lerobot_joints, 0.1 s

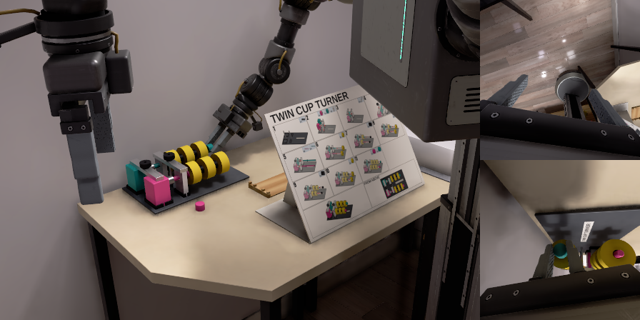R joints 50 82 -119 91 24 6 60, 400 -570 60, 68 24 -69, -51 84 -21, 23. L joints 130 32 -129 89 -76 34 139, 560 332 439, 0 0 -100, 0 -100 0, 110. Torso joints 854. Camera 466 846 668, -9 -90 -42, -99 12 -4
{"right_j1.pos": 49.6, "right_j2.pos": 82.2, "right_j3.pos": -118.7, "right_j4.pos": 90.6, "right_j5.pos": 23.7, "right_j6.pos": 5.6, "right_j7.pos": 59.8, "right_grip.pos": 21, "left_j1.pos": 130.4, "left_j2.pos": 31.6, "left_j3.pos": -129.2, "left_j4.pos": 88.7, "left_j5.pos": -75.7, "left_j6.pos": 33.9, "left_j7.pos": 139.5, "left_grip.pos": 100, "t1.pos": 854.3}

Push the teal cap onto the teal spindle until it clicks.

{"right_j1.pos": 50.0, "right_j2.pos": 81.6, "right_j3.pos": -118.2, "right_j4.pos": 90.6, "right_j5.pos": 22.8, "right_j6.pos": 5.1, "right_j7.pos": 60.0, "right_grip.pos": 0, "left_j1.pos": 130.5, "left_j2.pos": 31.6, "left_j3.pos": -129.2, "left_j4.pos": 88.7, "left_j5.pos": -75.7, "left_j6.pos": 33.9, "left_j7.pos": 139.5, "left_grip.pos": 100, "t1.pos": 854.3}
